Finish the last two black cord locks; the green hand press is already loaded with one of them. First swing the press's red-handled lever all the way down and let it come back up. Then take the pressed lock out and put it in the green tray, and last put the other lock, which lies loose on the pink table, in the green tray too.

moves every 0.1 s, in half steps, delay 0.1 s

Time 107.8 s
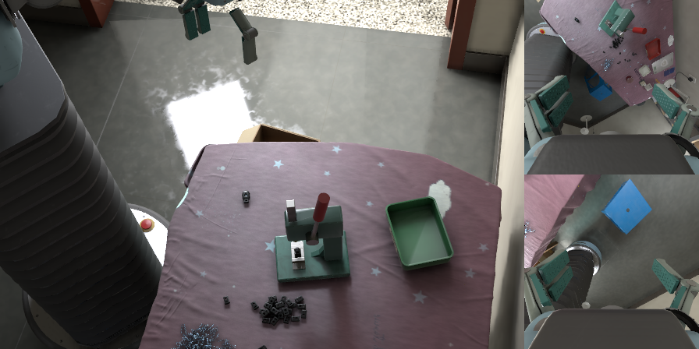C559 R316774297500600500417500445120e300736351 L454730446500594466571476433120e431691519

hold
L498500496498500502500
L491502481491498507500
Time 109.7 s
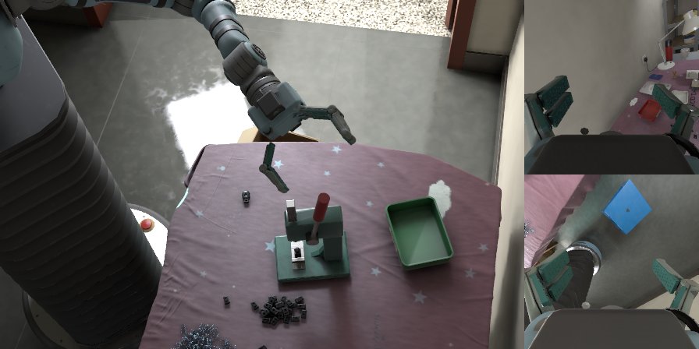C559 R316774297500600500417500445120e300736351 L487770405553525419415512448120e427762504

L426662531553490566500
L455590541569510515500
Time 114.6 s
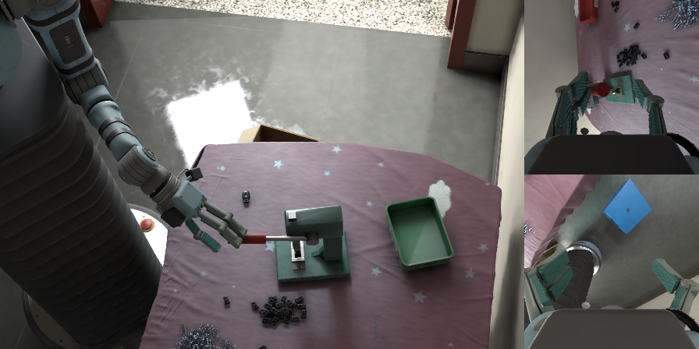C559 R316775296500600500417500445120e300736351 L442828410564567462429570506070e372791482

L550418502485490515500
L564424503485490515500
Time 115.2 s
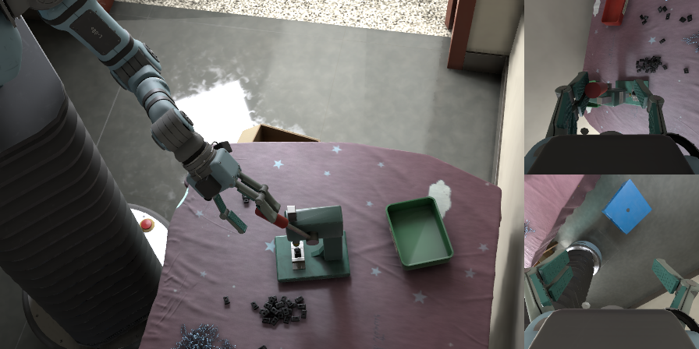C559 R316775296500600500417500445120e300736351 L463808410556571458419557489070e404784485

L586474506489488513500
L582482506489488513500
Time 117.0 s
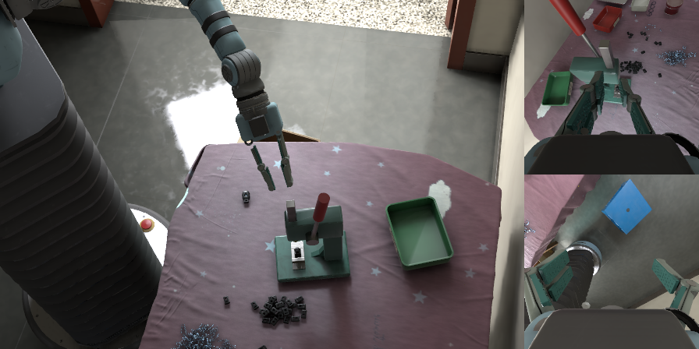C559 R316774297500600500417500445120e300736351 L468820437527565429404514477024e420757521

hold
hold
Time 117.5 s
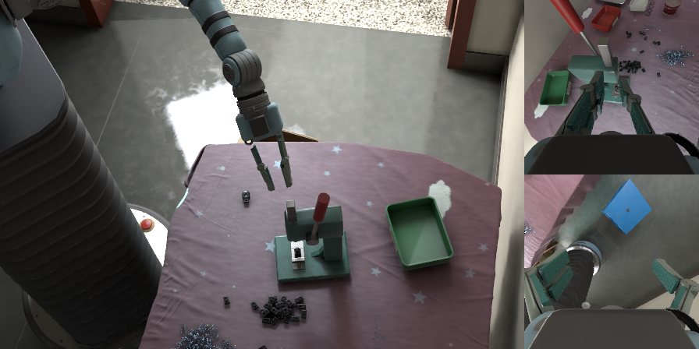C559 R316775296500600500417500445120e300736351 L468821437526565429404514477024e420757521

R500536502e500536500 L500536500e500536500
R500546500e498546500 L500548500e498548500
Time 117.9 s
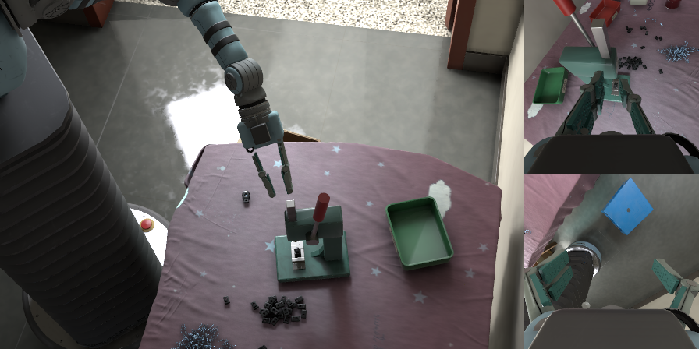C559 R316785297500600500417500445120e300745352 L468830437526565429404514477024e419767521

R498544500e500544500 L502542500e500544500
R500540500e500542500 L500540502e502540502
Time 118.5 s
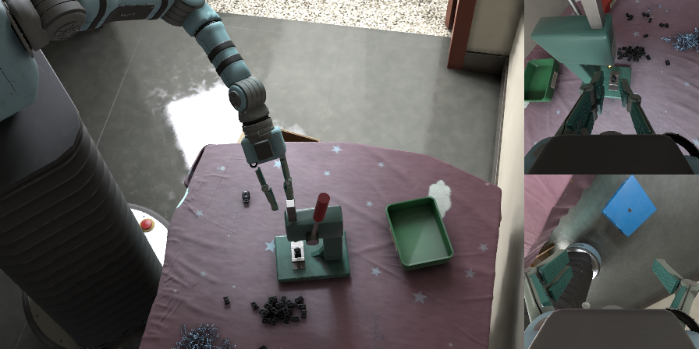C559 R316799297500600500417500445120e300759351 L468844437526565429404514477024e419781521

R500542500e500544500 L500542500e500542500
R500534500e500538498 L500534500e504534504
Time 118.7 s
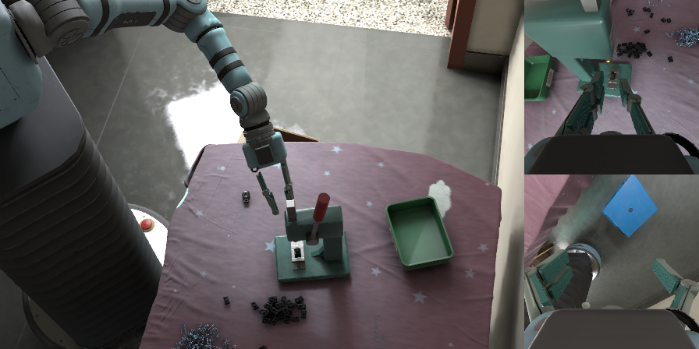C559 R316803296500600500417500445120e300764351 L468849437526565429404514477024e419786521

R500520500e500528498 L500522500e508522505
hold
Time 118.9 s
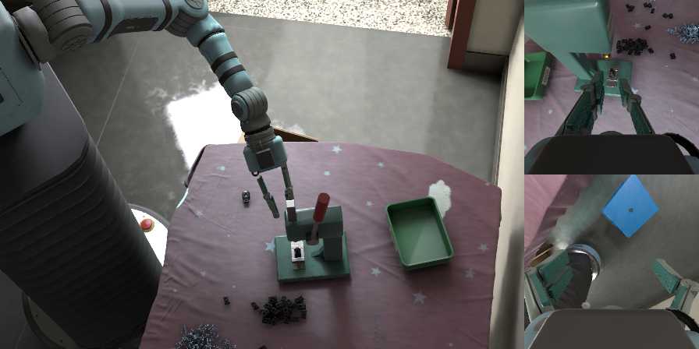C559 R316806296500600500417500445120e300767351 L468852437527565429404514477024e420788521

hold
hold
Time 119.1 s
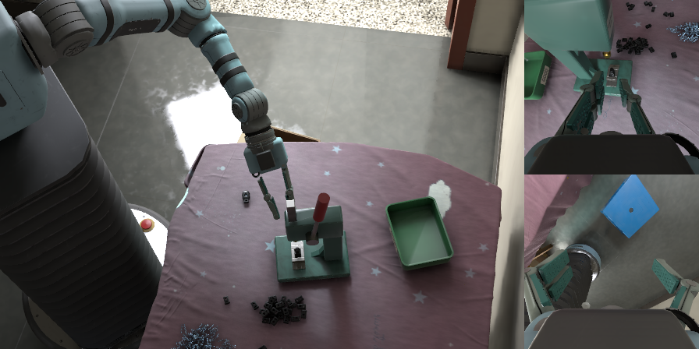C559 R316805296500600500417500445120e300767351 L468851437526565429404514477024e420788521

hold
hold
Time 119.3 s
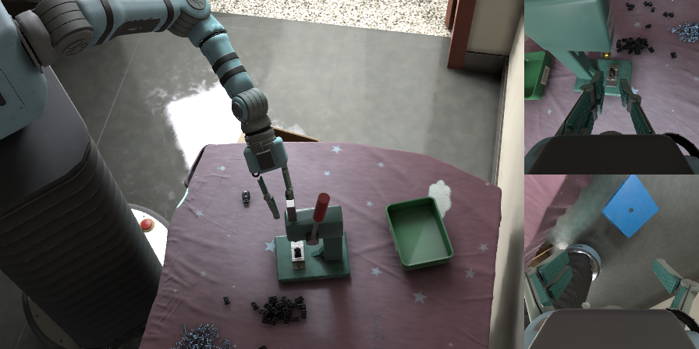C559 R316806296500600500417500445120e300767351 L468852437526565429404514477024e420788521

R500502500 L502506494
L505512488
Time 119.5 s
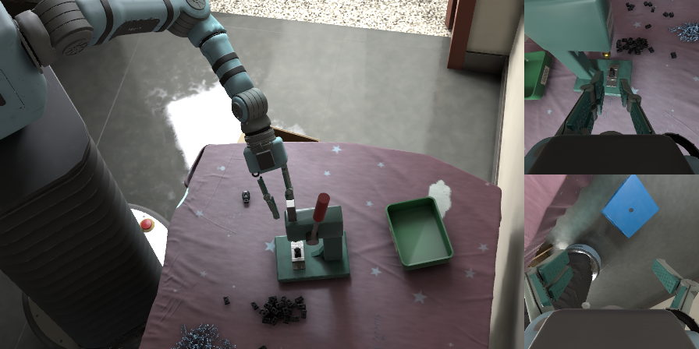C559 R316806296500600500417500445120e300767351 L468852436526565429404514477024e420789521

L510522479
L512530471
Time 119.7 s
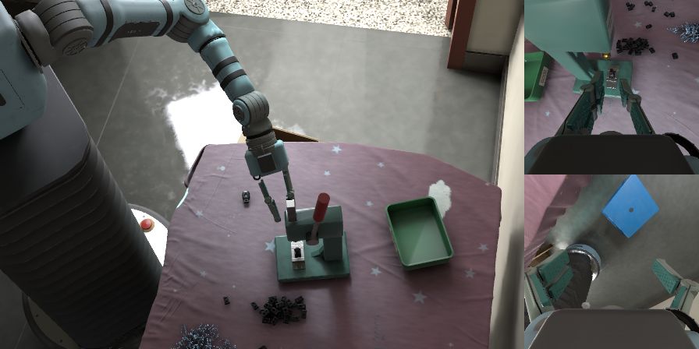C559 R316806297500600500417500445120e300767351 L469854434526565429404514477024e419793518

L513534465
L513536463
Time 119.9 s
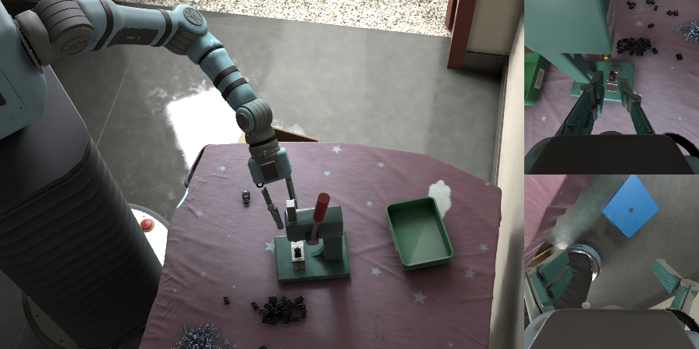C559 R316806297500600500417500445120e300767351 L471857431526565429404514477024e417799513

L513532467
L512528471
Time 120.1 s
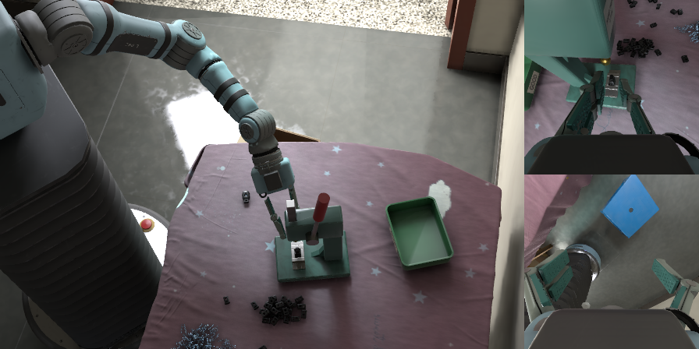C559 R316806296500600500417500445120e300767351 L472861427526565429404514477024e416803507

L510522479
L507518482
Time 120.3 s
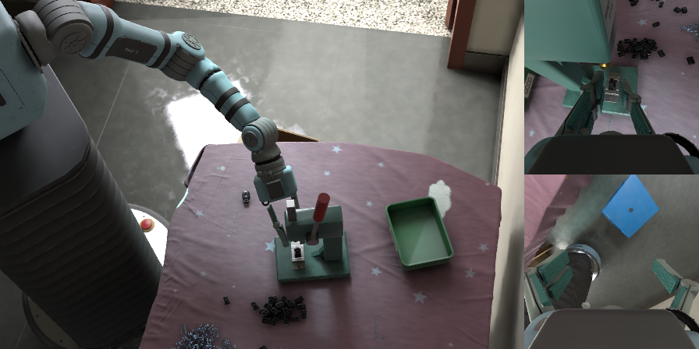C559 R316806296500600500417500445120e300767351 L473863424526565429404514477024e416805503

L505512488
L503508490
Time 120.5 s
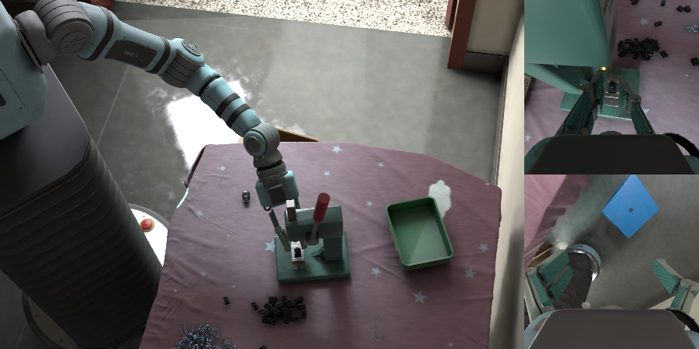C559 R316806296500600500417500445120e300767351 L474865422526565429404514477024e416806500

hold
hold
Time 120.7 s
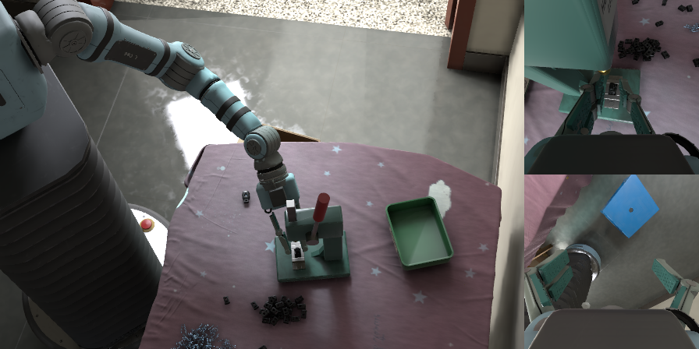C559 R316806296500600500417500445120e300767351 L474865422526565429404514477024e415806499

hold
L500500500500500500476
hold
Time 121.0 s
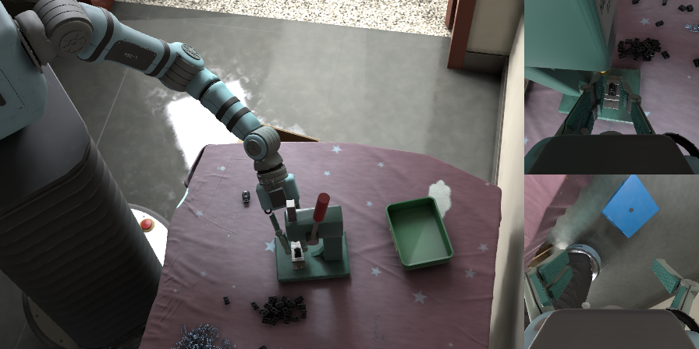C559 R316806296500600500417500445120e300767351 L474865422526565429404514477024e415806499

hold
hold
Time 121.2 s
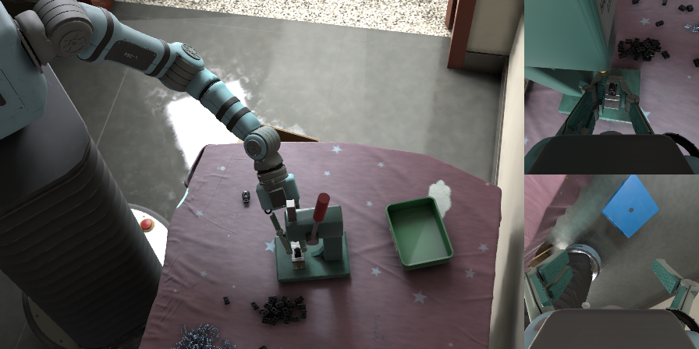C559 R316806296500600500417500445120e300767351 L474865422526565429404514477007e415806499

hold
hold
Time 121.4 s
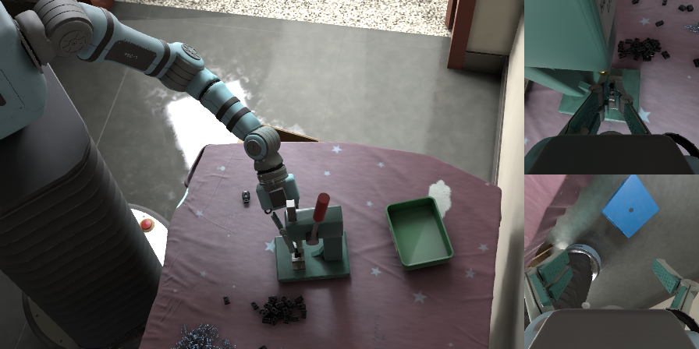C559 R316806296500600500417500445120e300767351 L474865422526565429404514477006e415806499

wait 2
L500498502
L500494502
L500490502
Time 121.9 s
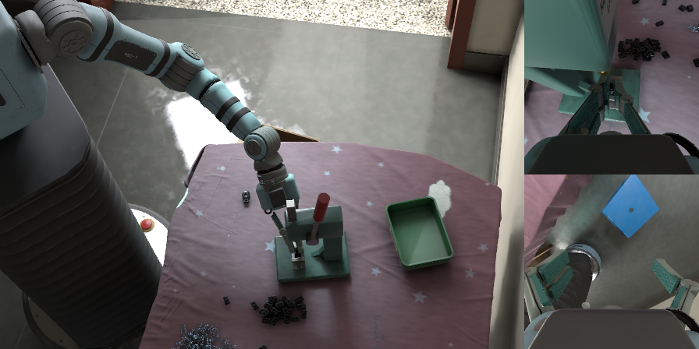C559 R316806296500600500417500445120e300767351 L474865422526565429404514477006e416806500

L498486504
L495478514
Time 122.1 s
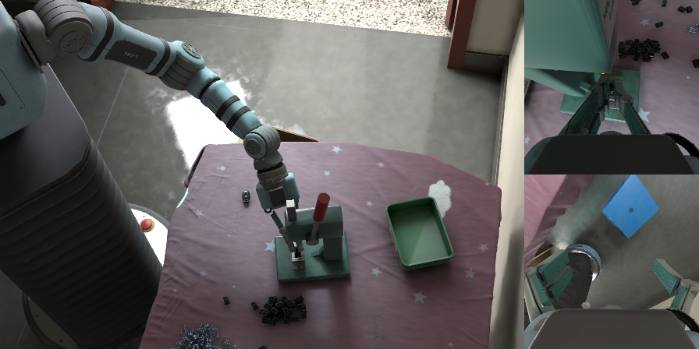C559 R316806296500600500417500445120e300767351 L474864422526565429404514477006e416806501

L492472523
L489462537498498500500
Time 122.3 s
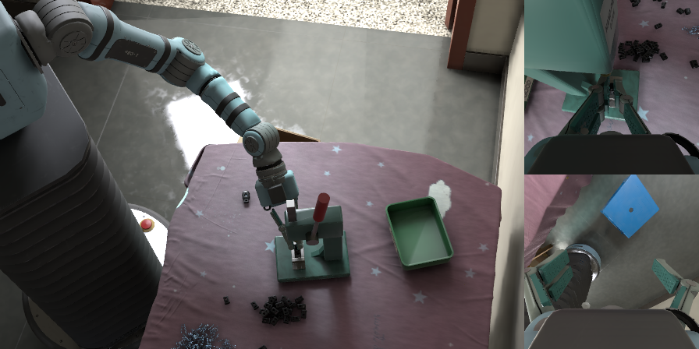C559 R316806296500600500417500445120e300767351 L473861424527566429404514477006e416803505

L490456549498494500500
L500456554498488502500
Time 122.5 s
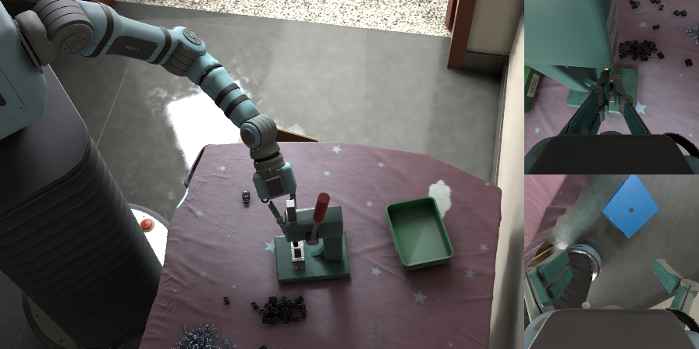C559 R316806296500600500417500445120e300767351 L472857429528565430404514475006e418798513

L512462551500480506500
L527468546500470506500
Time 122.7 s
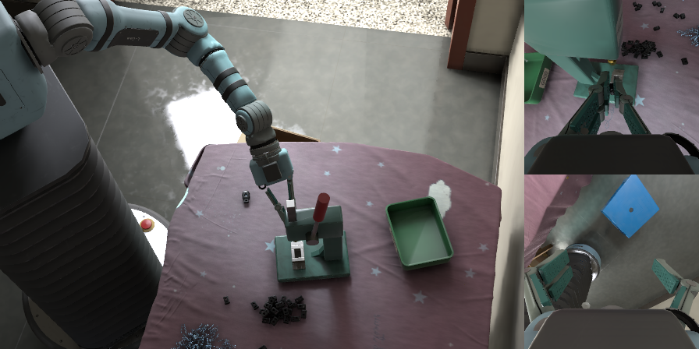C559 R316806297500600500417500445120e300767351 L473853434531565431405513470006e420791519

L539472543500464506500
L545474543498462506500
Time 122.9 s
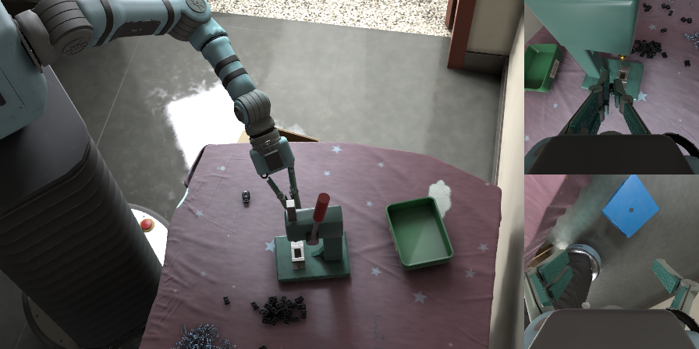C559 R316806297500600500417500445120e300767351 L475850439537566435409511460006e422785521

L547474542500460506500
L554470532500460506500
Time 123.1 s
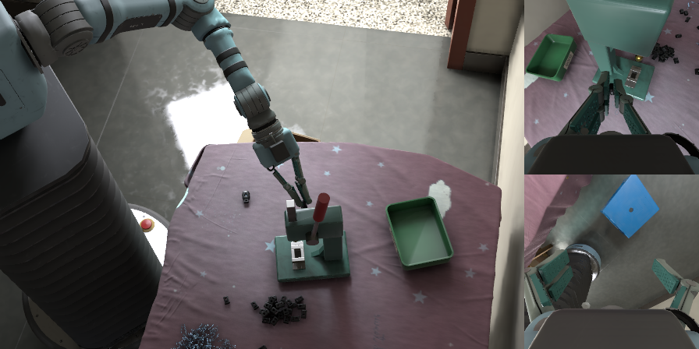C559 R316806296500600500417500445120e300767351 L480847444543567440415508448006e425780523

L565464519500460506500
L578456502500462504500
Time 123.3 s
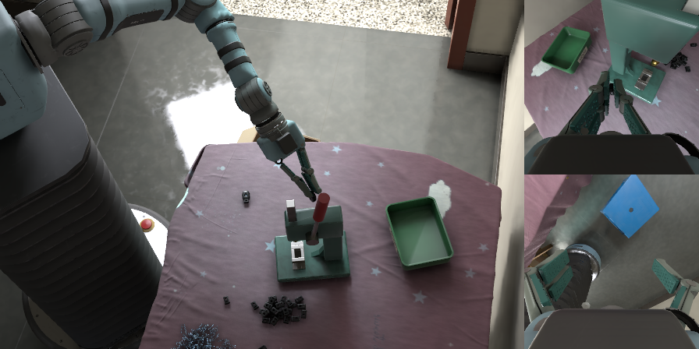C559 R316806297500600500417500445120e300767351 L486844446549568446423506437006e428777522

L591448487500462504500
L596446479500464504500
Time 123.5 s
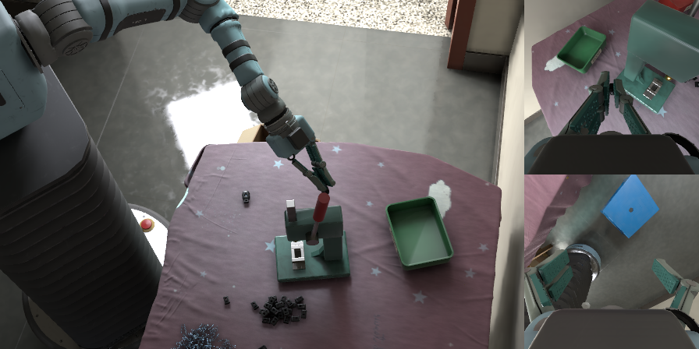C559 R316806297500600500417500445120e300767351 L494839446554570453432504427006e429780517

L598446475500464504500
L598446475500462504500
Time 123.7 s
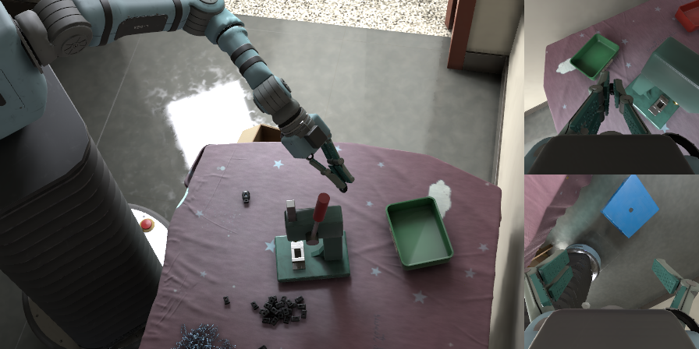C559 R316806296500600500417500445120e300767351 L504833444558571460441503419006e431785508

L594444475500462504500
L590446475500464504500
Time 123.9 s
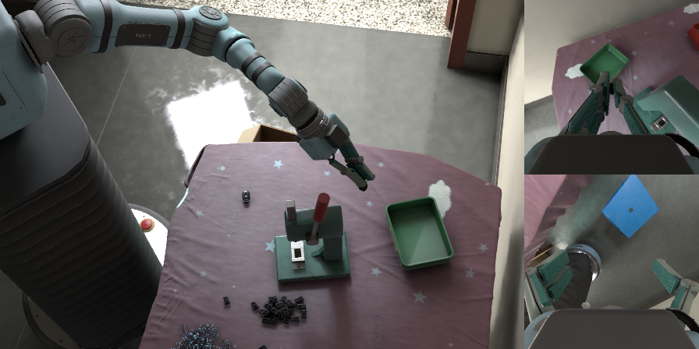C559 R316806297500600500417500445120e300767351 L514828441561572467452501413006e435788496

L582450476500468502500
L564460479500474500500
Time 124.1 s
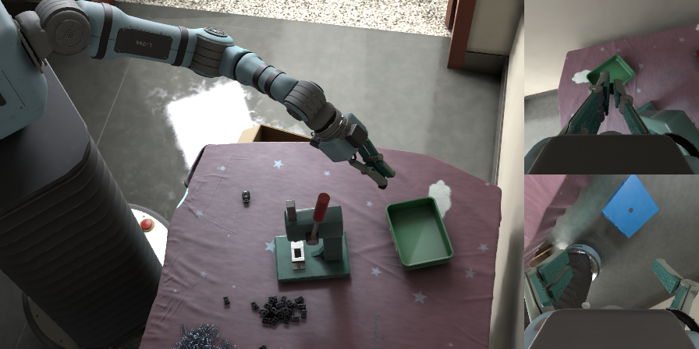C559 R316806296500600500417500445120e300767351 L524822439562574474462500407006e438786483

L541472485500482500500
L521486492
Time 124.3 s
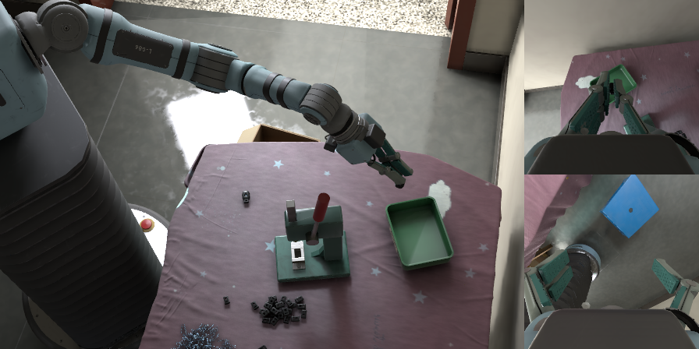C559 R316806296500600500417500445120e300767351 L530819437564574479470499405006e440782475

hold
hold
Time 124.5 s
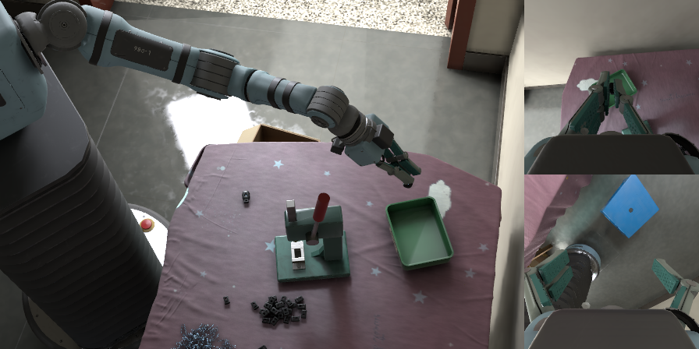C559 R316806296500600500417500445120e300767351 L531818436564574481472500404006e440781473

hold
hold
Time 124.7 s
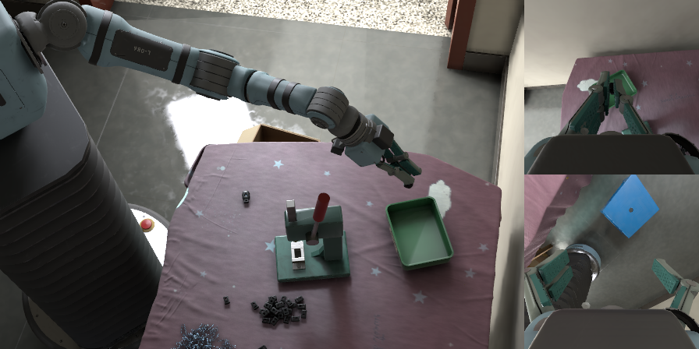C559 R316806297500600500417500445120e300767351 L531818436564574481472500404006e440781473

R500508500e500508500 L498506500e500506500
R500520500e500520500 L498518500e500518500
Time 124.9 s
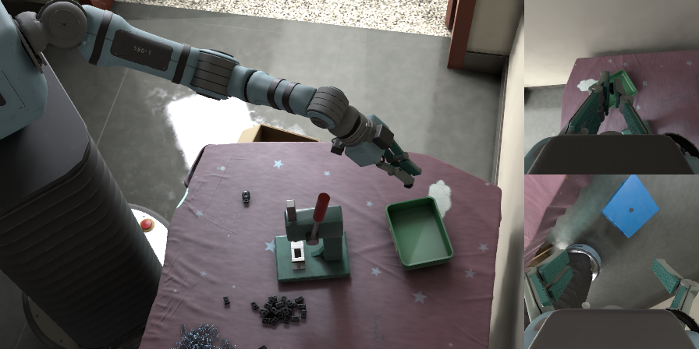C559 R316806296500600500417500445120e300768351 L531818436564574481472500404006e440781473

R500532500e500534500 L500532500e500532500
R500544500e500544500 L500544500e500542498
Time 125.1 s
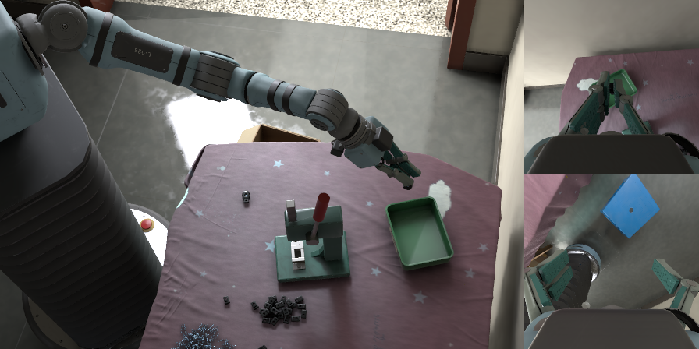C559 R316810296500600500417500445120e300771351 L531822436564574481472500404006e440785473

R500552500e498550502 L500552500e498546498
R500548500e498546500 L500548500e500544498
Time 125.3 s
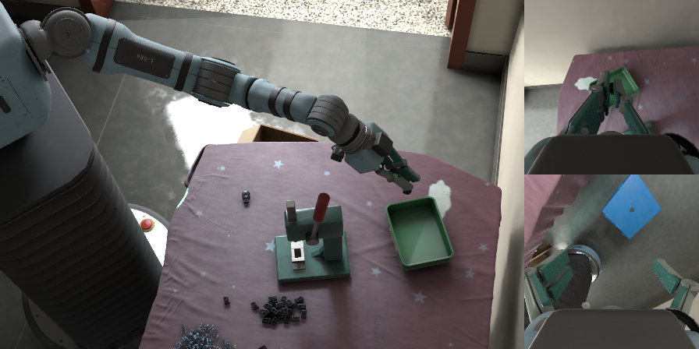C559 R316816296500600500417500445120e300776351 L531827436564574481472500404006e440789473

R498544500e500544500 L500544500e500544500
R498540500e500544500 L500540502e500542500
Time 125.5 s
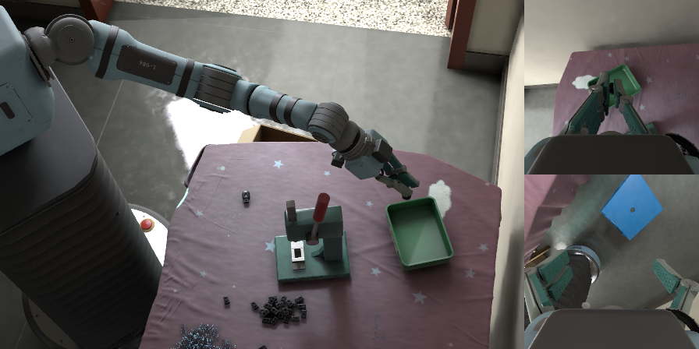C559 R316820296500600500417500445120e300781351 L531832436564574481472500404006e440794473

R500540502e500544500 L500540502e500542500
R500542502e500544500 L500542500e500542500
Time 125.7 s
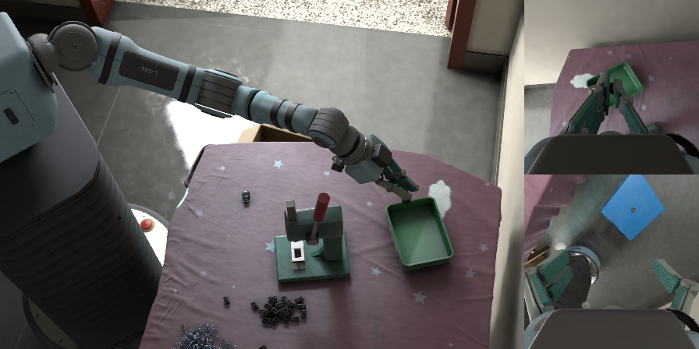C559 R316825297500600500417500445120e300785352 L531836436564574481472500404006e440799473

R500542500e500542500 L500542500e500542498
R500540500e500540500 L500540500e500542500
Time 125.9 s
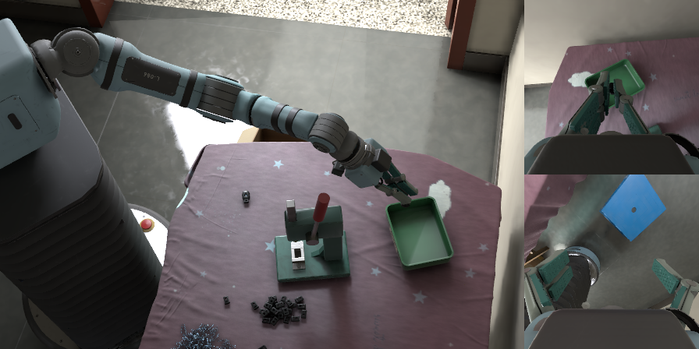C559 R316829297500600500417500445120e300790352 L531841436564574481472500404006e440803473

R500542500e500542500 L500540500e500542500
R500540500e500540500 L500540500e500542500
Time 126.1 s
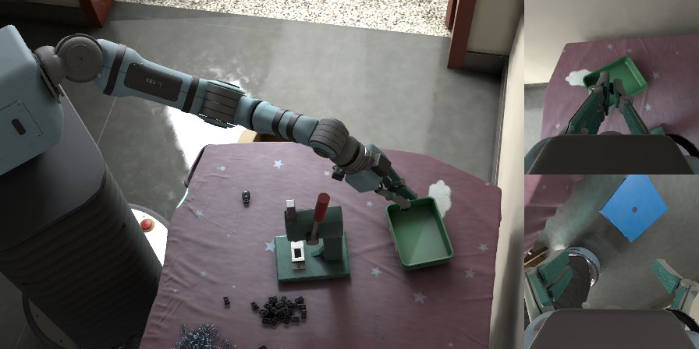C559 R316834297500600500417500445120e300794352 L531845436564574481472500404006e440807473

R500540500e500542500 L498542500e500542500
R500540500e500542500 L498542500e500542500
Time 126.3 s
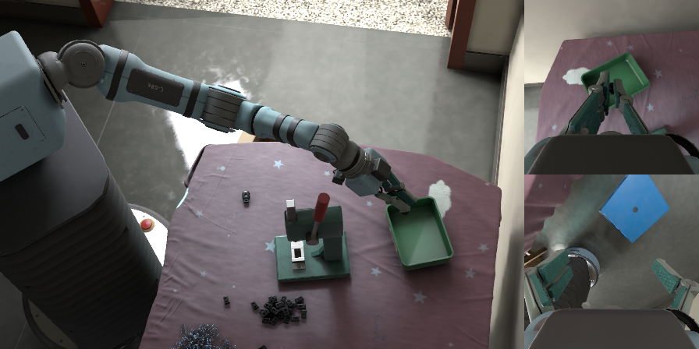C559 R316838297500600500417500445120e300799351 L531850436564574481472500404006e440812473

R500532500e500536500 L500532500e502538500
R500522500e500528498 L500520500e502532500
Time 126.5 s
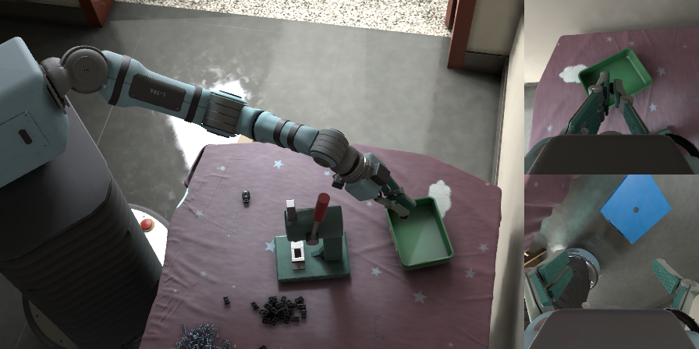C559 R316842297500600500417500445120e300803351 L531853436564574481472500404006e440816473

hold
hold
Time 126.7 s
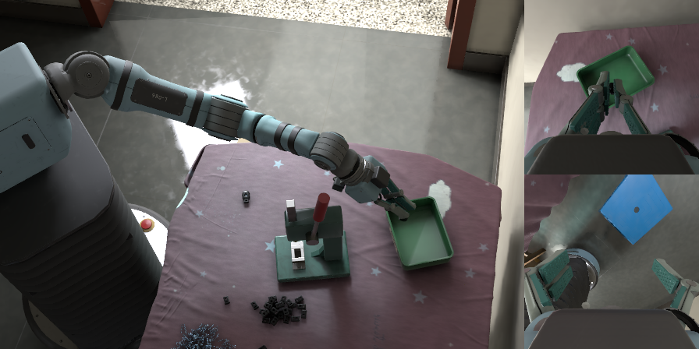C559 R316843296500600500417500445120e300804351 L531855436564574481472500404006e440818473

hold
hold
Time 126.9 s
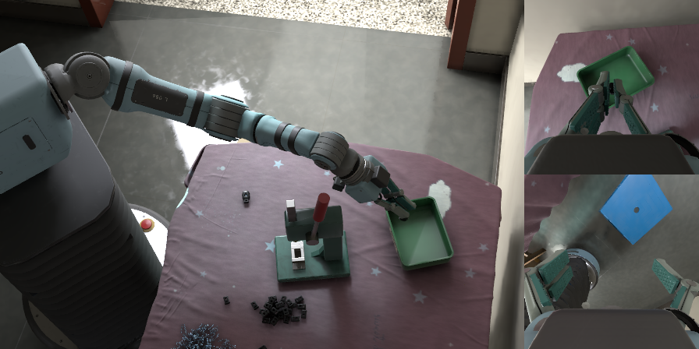C559 R316843297500600500417500445120e300804351 L531854436564574481472500404006e440818473

hold
L502512500
L502522500
